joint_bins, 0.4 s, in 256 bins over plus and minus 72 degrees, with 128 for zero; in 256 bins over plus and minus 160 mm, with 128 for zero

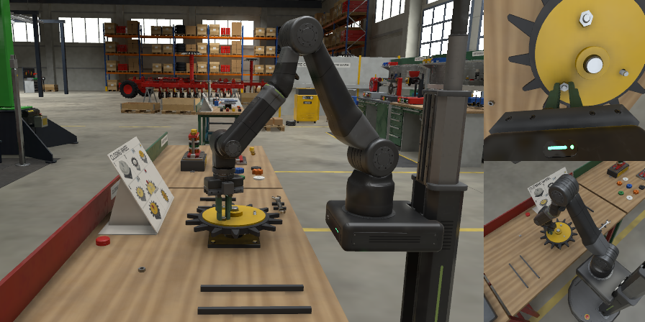R joints -16 43 95 0 41 -96, 522 63 96, 0 0 -100, -93 -37 0, 16. Torso joints 496. Base. Camera 491 1293 510, -2 -98 -19, -100 2 1

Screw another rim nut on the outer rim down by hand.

128 128 128 129 128 209 0 128 128 128 128
